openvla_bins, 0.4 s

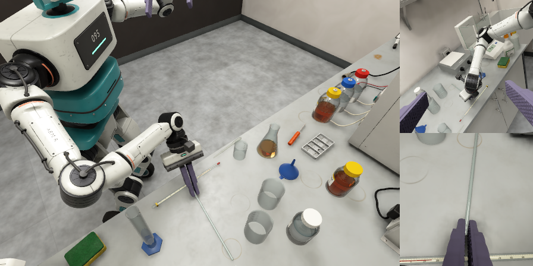R -20 201 791, 27 90 33, -88 37 -29, 6. L -99 -395 720, 0 96 -27, -96 7 27, 128. Camera 747, -2 -66 -75

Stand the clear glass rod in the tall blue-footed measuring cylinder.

130 105 101 146 143 127 0 128 128 128 128 128 128 255
